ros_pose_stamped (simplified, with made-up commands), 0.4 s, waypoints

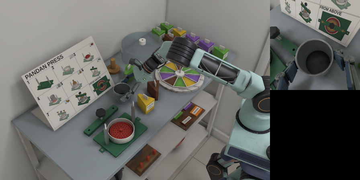R 665 -22 903, 54 42 -73, 62 -79 1, 89. Base. Camera 125 907 1941, 32 -65 -69, -89 -45 0
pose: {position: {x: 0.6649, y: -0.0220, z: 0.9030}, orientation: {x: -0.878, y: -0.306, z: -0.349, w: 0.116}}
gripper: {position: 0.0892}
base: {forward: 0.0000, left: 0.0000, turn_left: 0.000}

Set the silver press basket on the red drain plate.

pose: {position: {x: 0.6565, y: -0.0035, z: 1.0478}, orientation: {x: -0.911, y: -0.185, z: -0.361, w: 0.072}}
gripper: {position: 0.0834}
base: {forward: 0.0001, left: 0.0000, turn_left: 0.000}
